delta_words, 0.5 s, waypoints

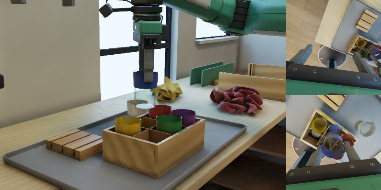R 8 133 767, 0 100 0, -16 0 99, 58. L -151 -25 542, 0 100 0, 38 0 92, 110. Base. Camera 331, 0 23 97, 100 -1 0

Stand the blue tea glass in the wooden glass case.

R down 75 tipaway 0 close 7 L right 0 tipaway 0 B500500500
